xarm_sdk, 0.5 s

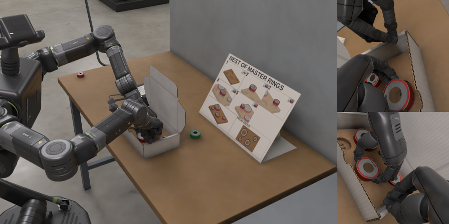R 564 -95 78, 1 0 -100, 49 87 0, 0, tips 15 47 122, 23 51 125, 6 47 123, -10 43 56, -22 42 51. L 543 -1 32, 1 0 -100, -75 66 -1, 48, tips 16 -10 124, 24 -74 125, 6 -73 125, -10 -43 56, -22 -42 51. Base. Camera 644 -1315 981, 0 84 -54, 100 0 0
right.set_servo_cartesian([563.6, -94.8, 78.1, 179.8, 0.4, 151.0])
right.set_gripper_position(0)
right.move_thumb(15.2, 46.7, 122.0)
right.move_index(22.6, 50.5, 125.5)
right.move_middle(5.8, 47.2, 123.5)
right.move_ring(-10.5, 42.6, 56.0)
right.move_little(-22.0, 41.5, 51.1)
left.set_servo_cartesian([543.0, -1.4, 32.4, -179.5, 0.4, -131.5])
left.set_gripper_position(424)
left.move_thumb(16.3, -10.4, 124.4)
left.move_index(24.3, -73.5, 125.3)
left.move_middle(6.3, -73.1, 125.1)
left.move_ring(-9.8, -43.1, 55.9)
left.move_little(-22.2, -41.8, 51.1)
base.move(0.0, 0.0, 0.0)

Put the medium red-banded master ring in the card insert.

right.set_servo_cartesian([561.5, -96.5, 71.9, 180.0, 0.2, 151.0])
right.move_thumb(19.2, 73.2, 107.1)
right.move_index(19.1, 33.5, 117.2)
right.move_middle(4.7, 35.1, 115.5)
right.move_ring(-10.6, 42.5, 55.6)
right.move_little(-21.3, 41.5, 51.7)
left.set_servo_cartesian([547.0, 4.6, 32.4, -179.5, 0.8, -131.2])
left.set_gripper_position(295)
left.move_thumb(15.5, -44.4, 116.6)
left.move_index(22.1, -56.7, 121.2)
left.move_middle(5.8, -57.5, 119.9)
left.move_ring(-9.9, -42.4, 56.4)
left.move_little(-21.9, -41.9, 51.2)
base.move(0.0, 0.2, 0.0)
